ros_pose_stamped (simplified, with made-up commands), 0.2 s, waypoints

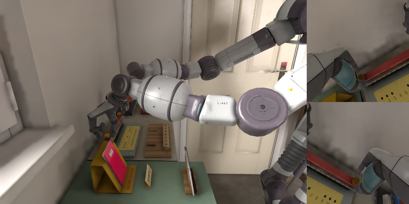R 940 -147 91, -1 1 -100, 100 3 -1, 22, tips 9 27 153, 23 83 155, 9 54 93. L 935 95 92, 0 0 -100, -100 -1 0, 24, tips 31 -24 154, 23 -83 155, 9 -54 93. Base. Camera 670 774 485, 7 -94 -34, -100 -6 -2
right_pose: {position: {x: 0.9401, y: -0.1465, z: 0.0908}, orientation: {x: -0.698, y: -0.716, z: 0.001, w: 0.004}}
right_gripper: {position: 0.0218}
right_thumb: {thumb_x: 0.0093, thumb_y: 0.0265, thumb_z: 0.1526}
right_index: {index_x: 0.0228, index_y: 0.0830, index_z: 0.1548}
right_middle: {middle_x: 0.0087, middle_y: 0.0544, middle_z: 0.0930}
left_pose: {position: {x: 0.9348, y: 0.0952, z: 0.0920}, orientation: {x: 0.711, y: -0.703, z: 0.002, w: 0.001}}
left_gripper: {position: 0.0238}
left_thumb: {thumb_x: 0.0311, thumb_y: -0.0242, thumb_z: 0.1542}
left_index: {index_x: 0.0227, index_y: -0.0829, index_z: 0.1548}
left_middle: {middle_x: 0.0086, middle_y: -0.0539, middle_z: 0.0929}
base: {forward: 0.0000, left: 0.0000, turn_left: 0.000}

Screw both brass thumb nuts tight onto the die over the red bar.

right_pose: {position: {x: 0.9259, y: -0.1496, z: 0.0920}, orientation: {x: -0.603, y: -0.798, z: -0.006, w: 0.002}}
right_gripper: {position: 0.0155}
right_thumb: {thumb_x: 0.0225, thumb_y: 0.0331, thumb_z: 0.1533}
right_index: {index_x: 0.0220, index_y: 0.0829, index_z: 0.1548}
right_middle: {middle_x: 0.0087, middle_y: 0.0544, middle_z: 0.0931}
left_pose: {position: {x: 0.9202, y: 0.0880, z: 0.0916}, orientation: {x: 0.791, y: -0.612, z: 0.007, w: -0.003}}
left_gripper: {position: 0.0154}
left_thumb: {thumb_x: 0.0207, thumb_y: -0.0328, thumb_z: 0.1531}
left_index: {index_x: 0.0228, index_y: -0.0828, index_z: 0.1547}
left_middle: {middle_x: 0.0085, middle_y: -0.0539, middle_z: 0.0930}
base: {forward: -0.0001, left: 0.0005, turn_left: 0.005}
